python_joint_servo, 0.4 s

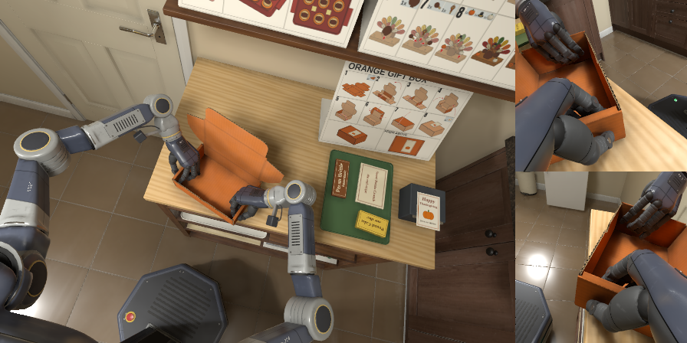R joints 31 61 -71 63 102 -90 -52, 461 -79 945, -42 8 -90, 6 100 6, 3, tips 20 39 123, 21 57 126, 4 56 125, -12 55 121, -29 54 110. L joints 33 75 -92 52 125 -91 -70, 478 145 949, -43 -2 -90, 7 100 -6, 4, tips 17 -37 122, 23 -55 126, 4 -57 122, -12 -58 120, -27 -86 110. Torso joints 632. Base. Camera 269 -149 1876, 35 9 -93, 47 -88 9
right.servo_j([0.537, 1.057, -1.237, 1.100, 1.783, -1.564, -0.903])
right.gripper.move(0.003)
right.move_thumb(0.020, 0.039, 0.123)
right.move_index(0.021, 0.057, 0.126)
right.move_middle(0.004, 0.056, 0.125)
right.move_ring(-0.012, 0.055, 0.121)
right.move_little(-0.029, 0.054, 0.110)
left.servo_j([0.568, 1.317, -1.610, 0.904, 2.183, -1.581, -1.223])
left.gripper.move(0.004)
left.move_thumb(0.017, -0.037, 0.122)
left.move_index(0.023, -0.055, 0.126)
left.move_middle(0.004, -0.057, 0.122)
left.move_ring(-0.012, -0.058, 0.120)
left.move_little(-0.027, -0.086, 0.110)
torso.move(0.632)
base.move(0.000, 0.000, 0.000)

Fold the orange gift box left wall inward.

right.servo_j([0.529, 1.044, -1.229, 1.073, 1.796, -1.566, -0.909])
right.gripper.move(0.000)
right.move_thumb(0.020, 0.068, 0.109)
right.move_index(0.020, 0.040, 0.118)
right.move_middle(0.005, 0.049, 0.121)
right.move_ring(-0.011, 0.051, 0.120)
right.move_little(-0.028, 0.052, 0.109)
left.servo_j([0.543, 1.300, -1.601, 0.852, 2.200, -1.614, -1.247])
left.gripper.move(0.000)
left.move_thumb(0.018, -0.062, 0.111)
left.move_index(0.019, -0.035, 0.117)
left.move_ring(-0.012, -0.057, 0.120)
left.move_little(-0.028, -0.089, 0.109)
